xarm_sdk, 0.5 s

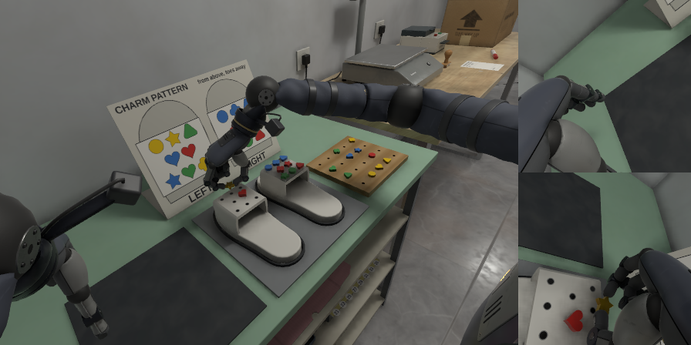R 607 42 94, 1 2 -100, 37 93 3, 8, tips 19 30 106, 18 62 108, 6 44 66, -10 42 59, -22 41 54. L 482 356 174, 0 0 -100, -100 -2 0, 96, tips 15 12 123, 21 -103 125, 4 -106 126, -13 -107 121, -28 -104 102. Camera 158 303 491, 64 -50 -58, -67 -74 -10
right.set_servo_cartesian([606.8, 42.2, 93.7, 178.5, 0.1, 158.5])
right.set_gripper_position(72)
right.move_thumb(18.6, 30.2, 106.5)
right.move_index(18.3, 62.3, 107.5)
right.move_middle(6.2, 44.2, 65.8)
right.move_ring(-9.7, 41.7, 58.9)
right.move_little(-21.9, 40.5, 53.6)
left.set_servo_cartesian([481.6, 356.1, 174.5, 179.9, -0.1, -89.1])
left.set_gripper_position(850)
left.move_thumb(14.7, 12.4, 122.9)
left.move_index(20.6, -103.3, 125.0)
left.move_middle(3.6, -106.4, 125.9)
left.move_ring(-12.7, -107.0, 121.3)
left.move_little(-27.9, -104.2, 102.3)

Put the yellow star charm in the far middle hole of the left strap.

right.set_servo_cartesian([607.6, 42.1, 75.7, 178.5, 0.1, 159.5])
right.set_gripper_position(39)
right.move_thumb(18.8, 32.1, 105.1)
right.move_index(18.5, 59.1, 106.5)
right.move_middle(6.2, 44.3, 65.7)
right.move_ring(-9.8, 41.0, 59.6)
right.move_little(-21.3, 40.4, 53.9)
left.set_servo_cartesian([481.7, 356.0, 174.5, 179.9, -0.1, -89.1])
left.move_thumb(14.5, 11.7, 122.6)
left.move_index(20.7, -104.6, 124.7)
left.move_middle(3.7, -106.6, 125.8)
left.move_ring(-12.6, -107.2, 121.2)
left.move_little(-27.8, -104.3, 102.2)
